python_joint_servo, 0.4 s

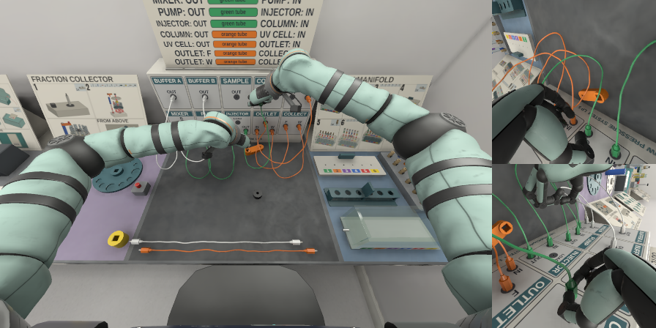R joints 83 40 -59 81 87 -64 -33, 648 -50 1074, 70 -15 -69, 0 98 -21, 3, tips 15 27 90, 16 48 92, 6 38 53. L joints 75 40 -69 103 61 -72 -12, 566 35 981, 79 26 -56, 0 90 43, 14, tips 15 -21 90, 14 -57 91, 5 -36 62. Torso joints 271. Base. Head 0 46. Camera 125 0 1392, 62 0 -78, 0 -100 0
right.servo_j([1.454, 0.706, -1.034, 1.409, 1.515, -1.110, -0.582])
right.gripper.move(0.003)
right.move_thumb(0.015, 0.027, 0.090)
right.move_index(0.016, 0.048, 0.092)
right.move_middle(0.006, 0.038, 0.053)
left.servo_j([1.316, 0.700, -1.205, 1.791, 1.067, -1.259, -0.213])
left.gripper.move(0.014)
left.move_thumb(0.015, -0.021, 0.090)
left.move_index(0.014, -0.057, 0.091)
left.move_middle(0.005, -0.036, 0.062)
torso.move(0.271)
base.move(0.000, 0.000, 0.000)
head.move(0.001, 0.802)

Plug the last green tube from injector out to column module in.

right.servo_j([1.457, 0.676, -1.029, 1.334, 1.527, -1.092, -0.643])
right.gripper.move(0.000)
right.move_thumb(0.016, 0.043, 0.081)
right.move_index(0.018, 0.034, 0.083)
left.servo_j([1.362, 0.748, -1.210, 1.824, 1.234, -1.322, -0.160])
left.gripper.move(0.013)
left.move_thumb(0.015, -0.020, 0.090)
left.move_index(0.015, -0.057, 0.091)
left.move_middle(0.005, -0.036, 0.061)
